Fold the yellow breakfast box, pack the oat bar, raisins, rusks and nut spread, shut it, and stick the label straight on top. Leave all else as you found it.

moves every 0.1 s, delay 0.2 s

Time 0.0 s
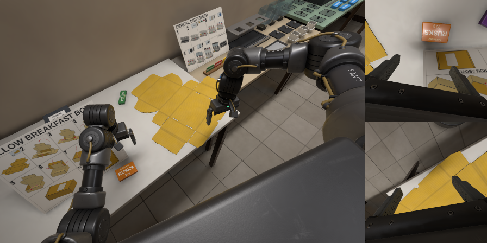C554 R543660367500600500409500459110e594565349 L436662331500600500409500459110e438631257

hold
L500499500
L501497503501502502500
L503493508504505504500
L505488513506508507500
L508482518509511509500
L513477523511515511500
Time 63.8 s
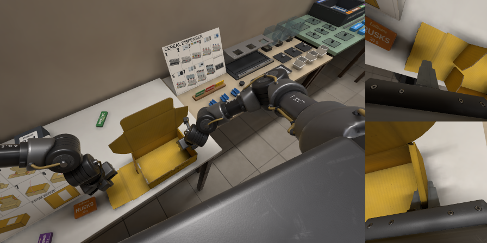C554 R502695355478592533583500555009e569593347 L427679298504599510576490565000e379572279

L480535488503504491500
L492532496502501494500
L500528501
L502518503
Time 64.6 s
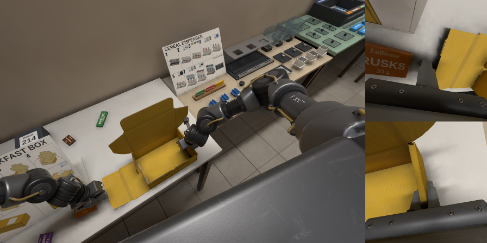C554 R503695355478592533583500555009e569593347 L417699291520597513581476553000e366587257

hold
hold
L501500501
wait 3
R501508502
R500511502
R500515502
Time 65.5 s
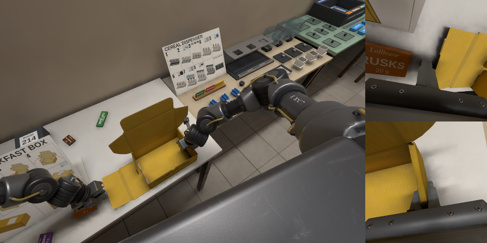C554 R503695355478592533583500555009e569593347 L417699292520597513581476553000e366587257

R499518501 L500501502
hold
R500517501501500500504
R501517502503501497500
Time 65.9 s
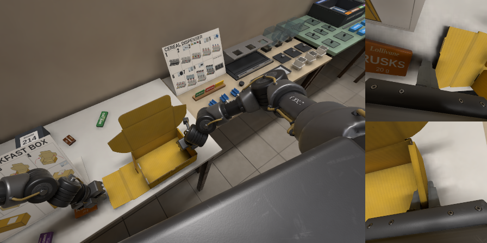C554 R502696356478592534583500555010e568593347 L417699292520597514581475553000e366587258

R503517503505503494514
R503514504508505492500
R501513504510506493500
R499513503509505496500
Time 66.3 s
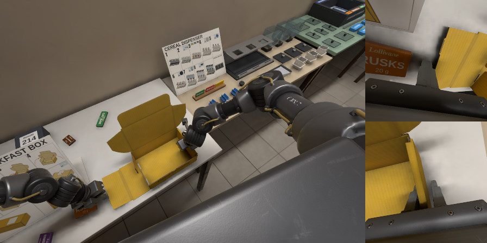C554 R504697356485593534584493554023e566594347 L417699292520597513581476553000e366587257

hold
hold
hold
hold
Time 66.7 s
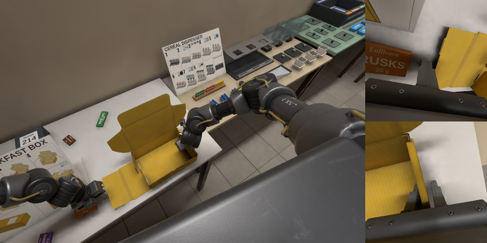C554 R504697356492592537584487552024e562596346 L417699292520597514581476553000e366587257

R499505503505502503500
R498498502503500506508
R496495501501498510500
R495495500498496511500
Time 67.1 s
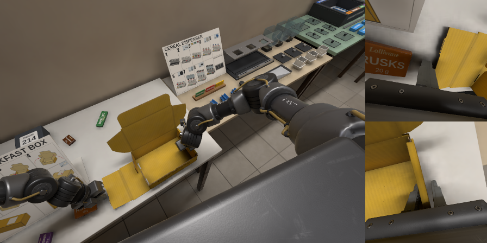C554 R504696356490593537585489552024e562596346 L417699292520597513581476553000e366587257

R497497500499497508500
R499499501500499504500
hold
hold
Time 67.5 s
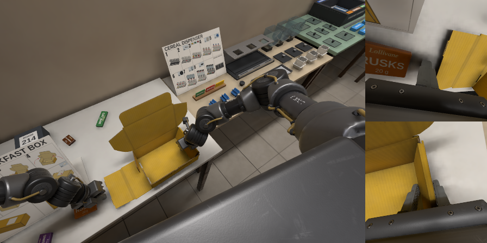C554 R502694355478592533583500556032e569593346 L417698291520597513581476553000e366587256

hold
hold
R502500502501500500497
R504500503
R505499504500499500500
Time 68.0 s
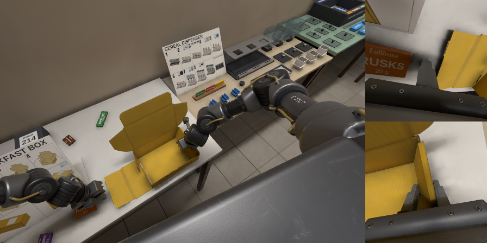C554 R502694355478592533583500555032e570593346 L417699291520597513581476553000e366587256

R505499504500499500497
R503499504
R501500501500500500497
R500500500
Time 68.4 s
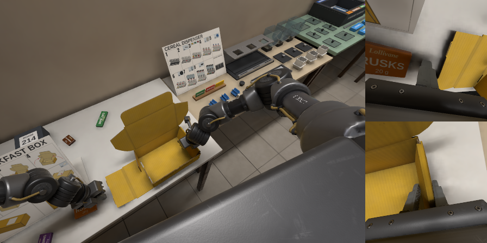C554 R504694356477591533583500556027e571592346 L417699291520597513581476553000e366587256

R500501500500500500497
R500505500
R500510500500500500497
R500514499
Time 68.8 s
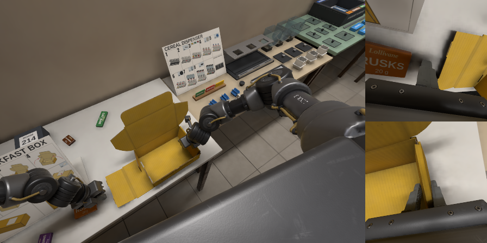C554 R504694357477591533583500556023e572592346 L417699291520597513581476553000e366587256

R500518499501500499497
R502519500503502497500
R503519502506503494500
R503518502509504493503e479515495
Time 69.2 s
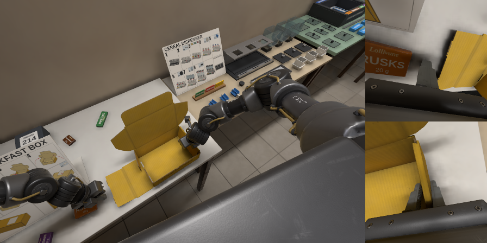C554 R504696358478592533583499556021e570593347 L417699292520597514581476553000e366587257

R502517502510505493500
R500516501
R497516500507503500500
hold
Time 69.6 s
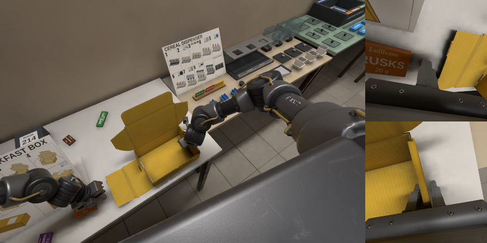C554 R506696359491592537584487553023e564594347 L417699292520597513581476553000e366587257

R496515500
hold
hold
hold
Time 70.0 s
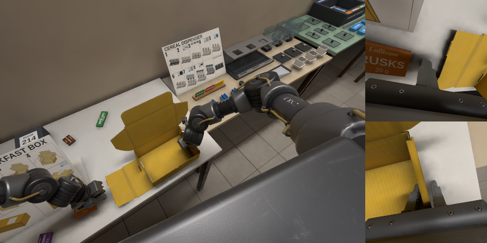C554 R507697359493593537584486552023e563595347 L417698292520597514581476553000e366587257

hold
hold
hold
hold
